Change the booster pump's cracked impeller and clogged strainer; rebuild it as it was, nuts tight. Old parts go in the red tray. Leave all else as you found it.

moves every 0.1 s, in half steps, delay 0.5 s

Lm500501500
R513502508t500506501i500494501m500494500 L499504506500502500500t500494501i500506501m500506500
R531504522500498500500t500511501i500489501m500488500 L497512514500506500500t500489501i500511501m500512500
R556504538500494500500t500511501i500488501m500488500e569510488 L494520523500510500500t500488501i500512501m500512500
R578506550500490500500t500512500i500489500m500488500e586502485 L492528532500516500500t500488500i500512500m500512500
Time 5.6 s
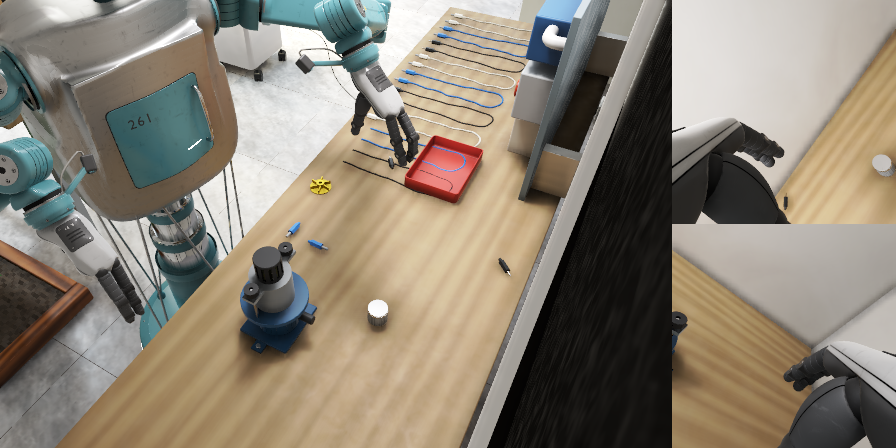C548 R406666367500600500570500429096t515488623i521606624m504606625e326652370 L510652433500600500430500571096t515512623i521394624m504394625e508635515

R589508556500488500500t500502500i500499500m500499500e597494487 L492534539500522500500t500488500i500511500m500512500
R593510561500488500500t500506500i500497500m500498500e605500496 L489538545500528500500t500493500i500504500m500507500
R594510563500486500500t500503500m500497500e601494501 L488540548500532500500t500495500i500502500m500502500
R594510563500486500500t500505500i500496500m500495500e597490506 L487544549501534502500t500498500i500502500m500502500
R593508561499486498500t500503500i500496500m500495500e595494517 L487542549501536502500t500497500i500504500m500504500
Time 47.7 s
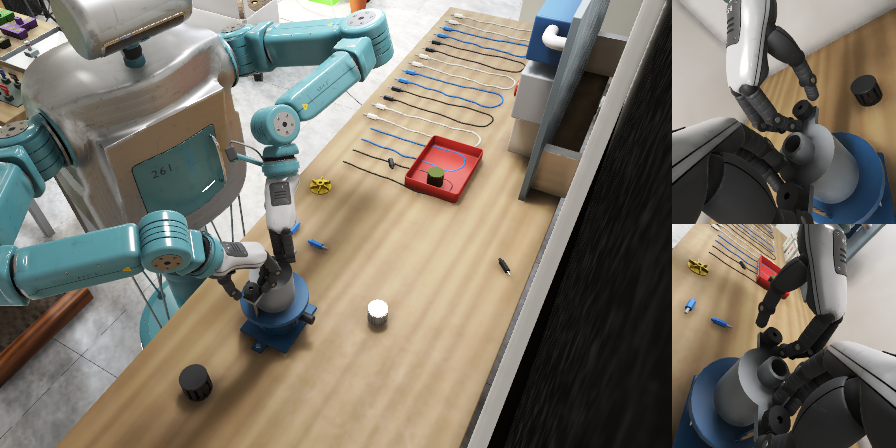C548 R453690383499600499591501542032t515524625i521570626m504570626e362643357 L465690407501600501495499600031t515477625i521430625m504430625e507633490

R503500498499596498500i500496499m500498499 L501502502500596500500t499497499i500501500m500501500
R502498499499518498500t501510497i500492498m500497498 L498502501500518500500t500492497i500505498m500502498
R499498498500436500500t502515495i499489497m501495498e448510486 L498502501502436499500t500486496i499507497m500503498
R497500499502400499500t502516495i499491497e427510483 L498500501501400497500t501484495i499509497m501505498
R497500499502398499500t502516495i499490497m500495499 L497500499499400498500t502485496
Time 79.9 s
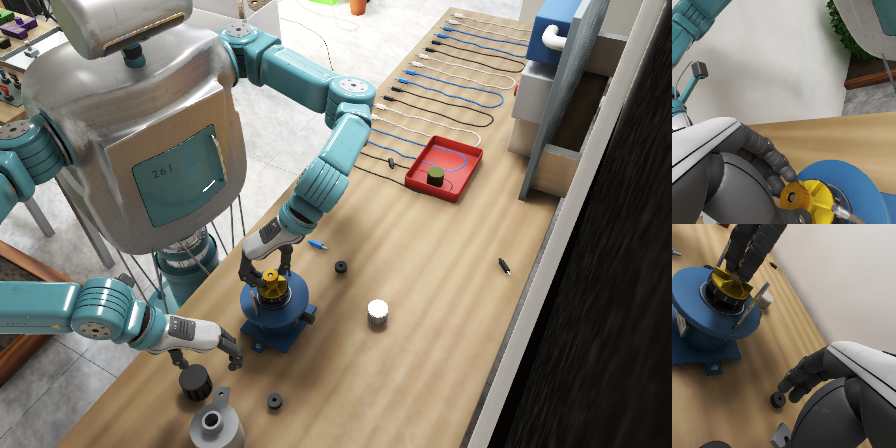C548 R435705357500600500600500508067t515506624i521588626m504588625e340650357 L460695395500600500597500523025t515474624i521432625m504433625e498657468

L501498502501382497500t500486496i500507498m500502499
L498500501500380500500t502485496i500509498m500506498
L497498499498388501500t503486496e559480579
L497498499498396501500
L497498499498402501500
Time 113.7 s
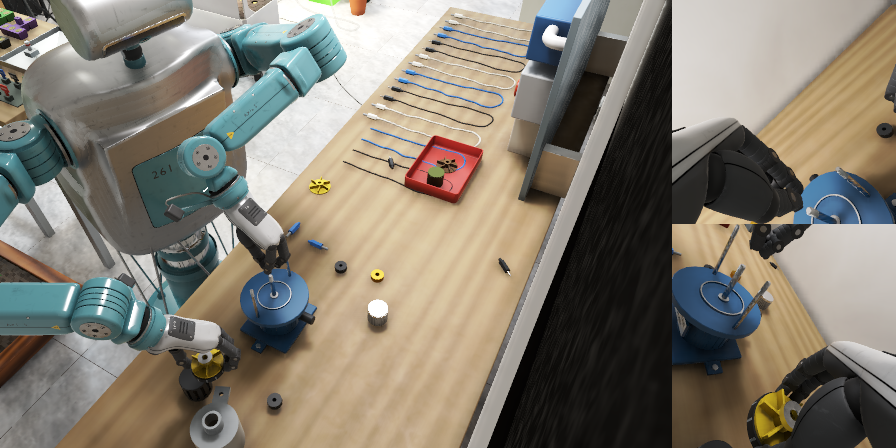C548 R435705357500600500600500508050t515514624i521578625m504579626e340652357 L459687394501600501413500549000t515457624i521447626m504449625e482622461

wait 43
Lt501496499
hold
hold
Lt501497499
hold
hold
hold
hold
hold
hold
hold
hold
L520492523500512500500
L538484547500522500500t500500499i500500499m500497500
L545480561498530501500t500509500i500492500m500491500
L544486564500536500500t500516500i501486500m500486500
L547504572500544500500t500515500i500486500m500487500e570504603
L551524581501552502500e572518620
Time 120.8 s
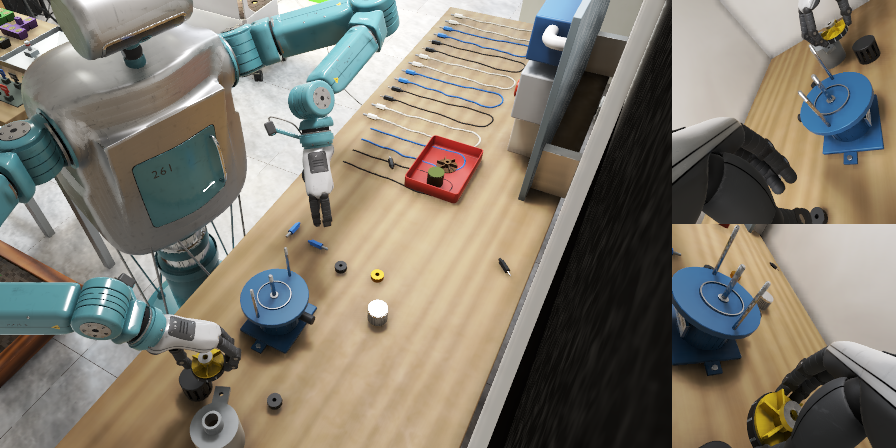C548 R435705357500600500600500508050t515514624i521578625m504579626e340652357 L482697436500600500489500599027t515474624i521432626m504432625e512634524

L495548616503570501500
L488546613503562501500
L486540602503552501500
L487530575503536501500
L493518548504522499500
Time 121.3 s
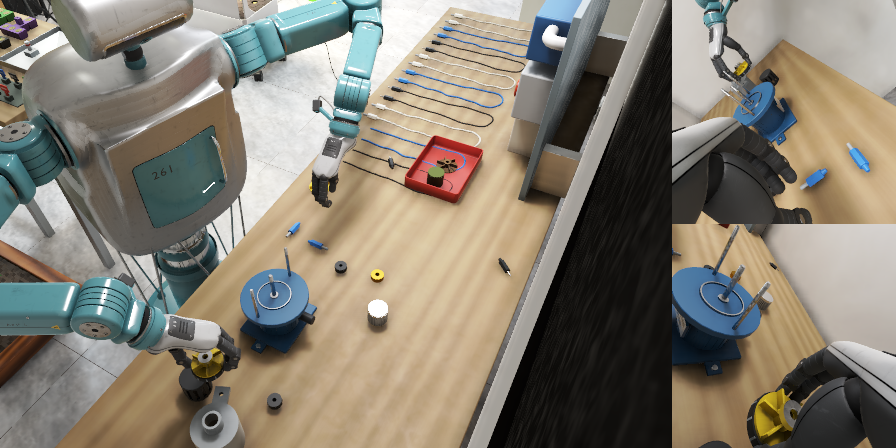C548 R435705357500600500600500508050t516514624i521579626m504579626e340652357 L485706458500600499542501591027t515474624i521432626m504432625e506647551

L498508525504510499500
L499504510502504499500
Rt500517498i499489498
hold
hold
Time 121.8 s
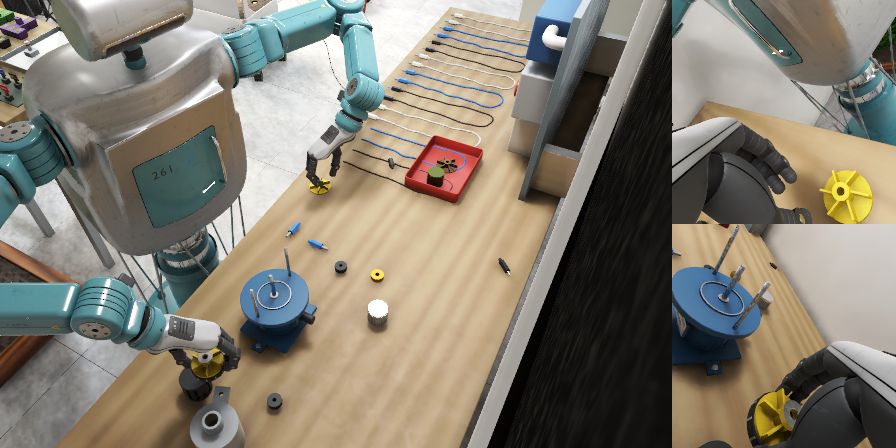C548 R435705357500600500600500508050t516514624i521579626m504579626e340652357 L482717485499600498582502558027t515474624i521432626m504432625e495655567

L488506510
L475516521503498501500e484502515
L477530520e489498512
L488538510t500497500i500504500m500502500
L496538505t500495500i500506500m500505500
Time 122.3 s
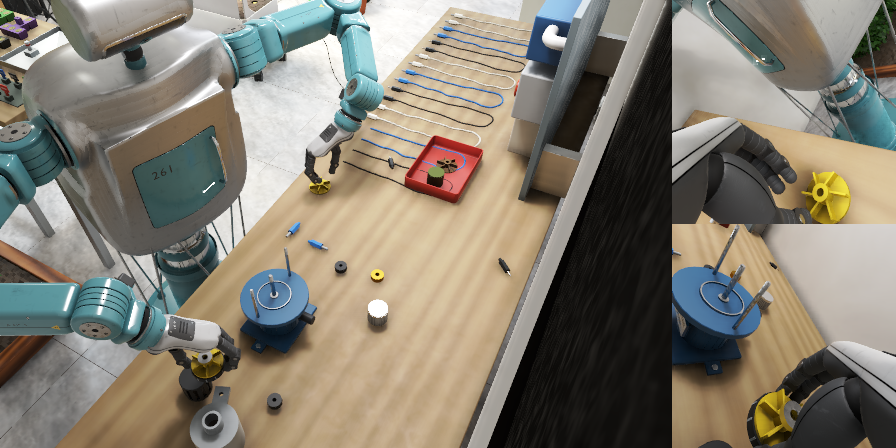C548 R435705357500600500600500508050t515514624i521578625m504579626e340652357 L482719490500600499585501552027t515474624i521432626m504432625e494656568

L498530501i500506500
L500516500500498500500t500496500i500506500m500505500
Lt500496500i500506500m500505500
Li500507499m500505500
Lt500499500i500502499m500501500
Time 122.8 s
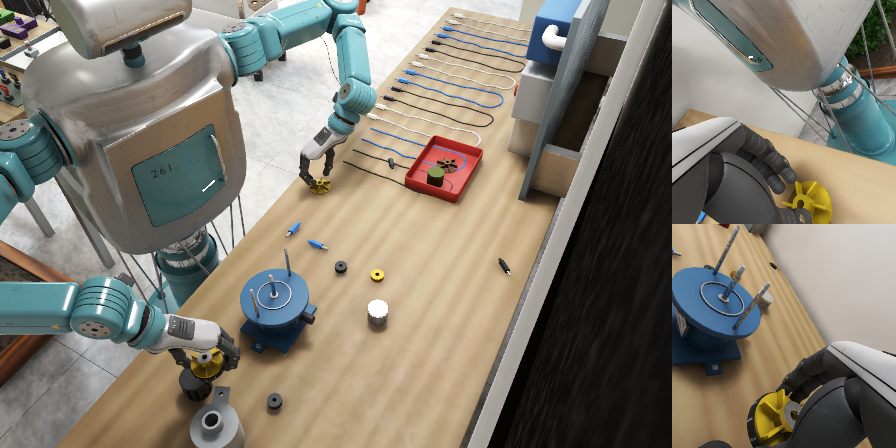C548 R435705357500600500600500508050t515514624i521578625m504579626e340652357 L478725493500600501585500553025t515474624i521433626m504433625e492656570

Lt500494498i500504498m501501499
Lt501488496i499506497m501502498
Lt501486495i499508497m500504498
Lt501487496
Lt501490498i500507498
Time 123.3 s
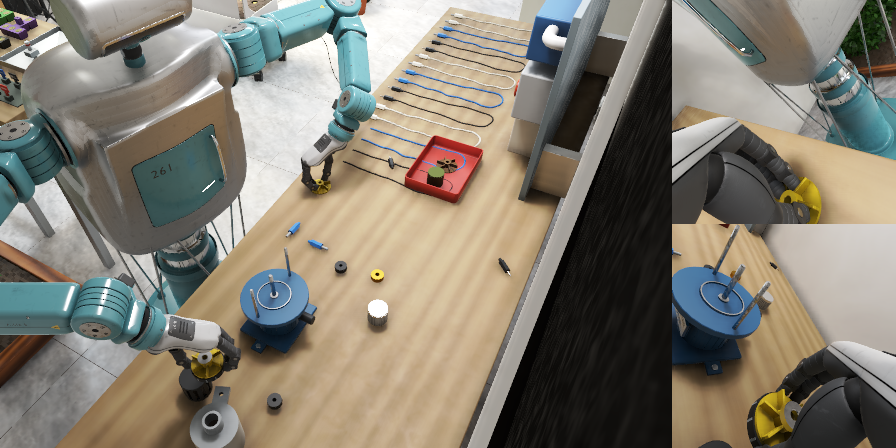C548 R435705357500600500600500508050t515514624i521578625m504579626e340652357 L477729493499600501584500554013t516469625i521442626m504439626e493656569

hold
Lt501490497
L500490500500498500500
L499472498
L504454481500488500500
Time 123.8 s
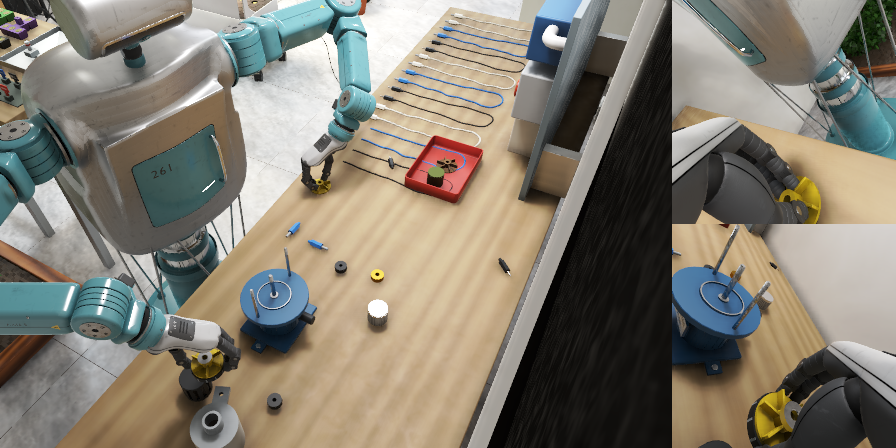C548 R435705357500600500600500508050t515514624i521578625m504579626e340652357 L477729493499600501584500554011t516467624i521442625m504439625e493656569

L514440448500474500500
L520436418500460500500t501488496i499508497
L520440396500448500500
L517446386500440500500
L510446384499434498500
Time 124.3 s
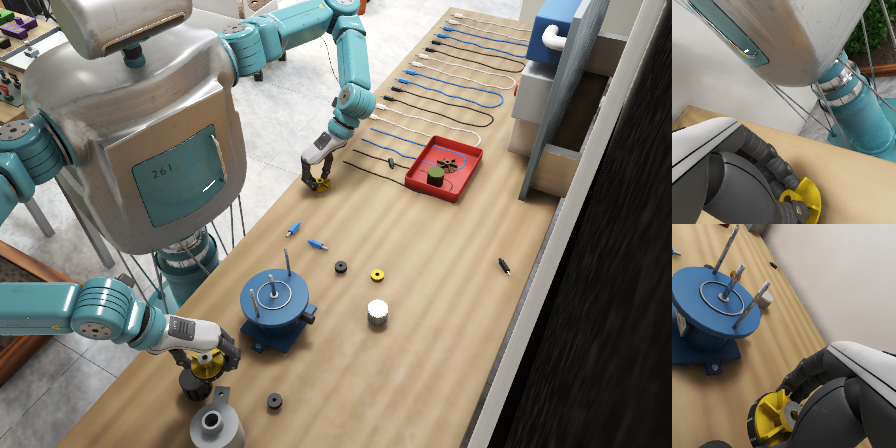C548 R435705357500600500600500508050t515514624i521578625m504579626e340652357 L477726493499600501584500554011t516468624i521443625m504440625e492656570

L503446384499432498500
L498448387497430499500
L493450390497430499500
L487450392497430499500
L482450392499430498500
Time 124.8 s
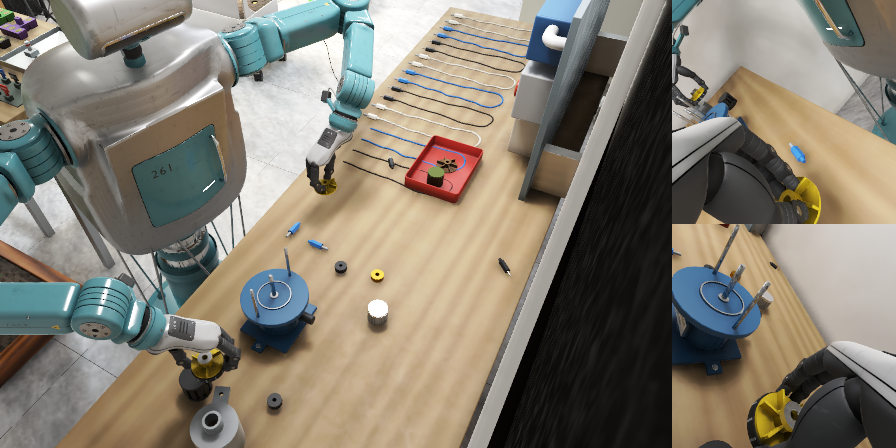C548 R435705357500600500600500508050t515514624i521578625m504579626e340652357 L482711472500600501558499581011t516467624i520443625m504440625e501651560

L475448389499426498500
L467446388499424498500
L459450386497426499500e457438328
L453458388497430499500
L444472389499436498500
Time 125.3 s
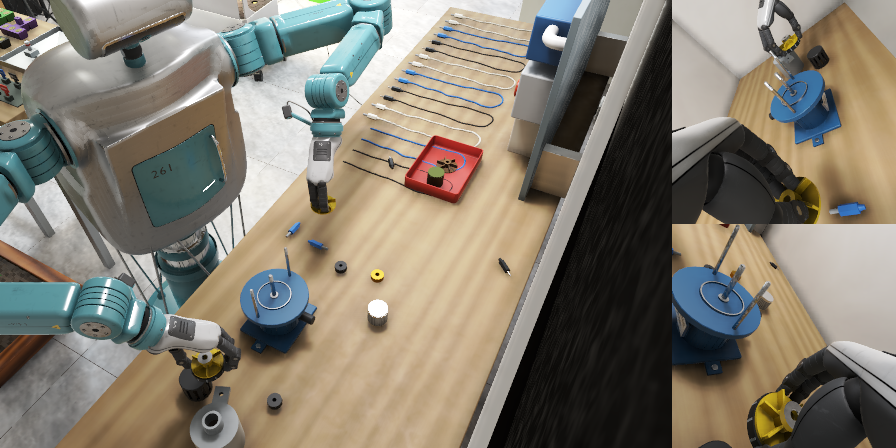C548 R435705357500600500600500508050t515514624i521578625m504579626e340652357 L481697443500600501500499600011t516467624i520443625m504440625e512640533

L438488395500442500500
L442510411500454500500e409498383
L455528434499466498500
L474534464499478498500
L490530488497488499500
